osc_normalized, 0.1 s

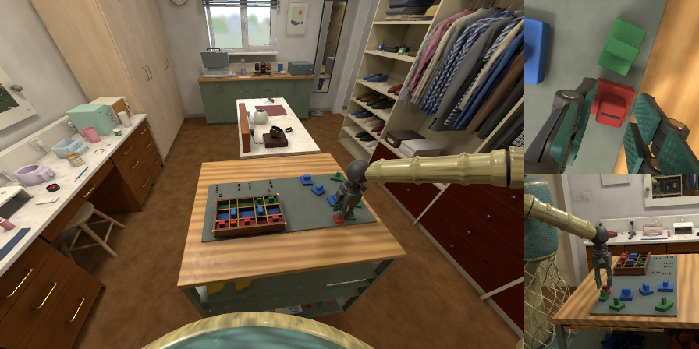R 690 -298 71, 0 0 -100, -98 -18 0, 36. Base. Camera 136 7 720, 77 7 -64, 9 -100 0

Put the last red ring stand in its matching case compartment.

[0.002, -0.005, -0.003, 0.000, 0.000, 0.000, 0.35, 0.000, 0.000, 0.000]
